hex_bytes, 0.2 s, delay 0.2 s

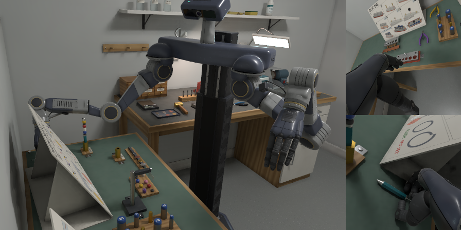R -475 622 1033, 3 100 1, 48 -1 -88, 11, tips 17 28 106, 18 65 107, 6 43 74, -10 40 66, -22 39 60. L 312 385 711, 0 100 0, 55 0 84, 96, tips 15 12 123, 21 -106 124, 4 -106 125, -13 -107 122, -28 -104 102. Base. Camera 617, 2 36 93, 100 -5 0

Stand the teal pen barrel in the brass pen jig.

800800800800800800F428008008008007E87FD800800800800800800800800800800800800800800800000800800800800800800800800800800800800800800800800800800
